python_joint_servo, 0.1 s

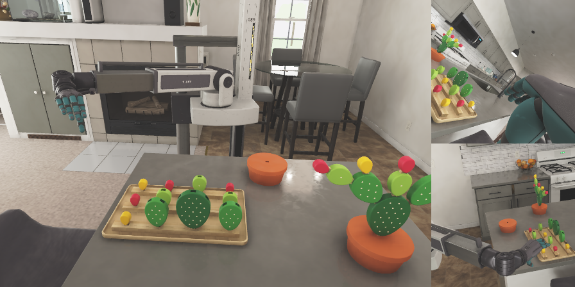R joints 61 95 208 77 -87 -84, 571 -494 188, 58 27 -77, 69 33 64, 93, tips 15 -10 122, 21 103 119, 4 101 123, -13 104 120, -28 101 99. Torso joints 625. Base. Camera 1416 -187 507, -89 12 -43, 13 99 2
arm.servo_j([1.060, 1.658, 0.208, 1.338, -1.522, -1.469])
arm.gripper.move(0.093)
arm.move_thumb(0.015, -0.010, 0.122)
arm.move_index(0.021, 0.103, 0.119)
arm.move_middle(0.004, 0.101, 0.123)
arm.move_ring(-0.013, 0.104, 0.120)
arm.move_little(-0.028, 0.101, 0.099)
torso.move(0.625)
base.move(0.000, 0.000, 0.000)

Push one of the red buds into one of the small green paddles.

arm.gripper.move(0.071)
arm.move_index(0.016, 0.103, 0.119)
arm.move_middle(0.005, 0.044, 0.100)
arm.move_ring(-0.012, 0.046, 0.105)
arm.move_little(-0.024, 0.058, 0.102)
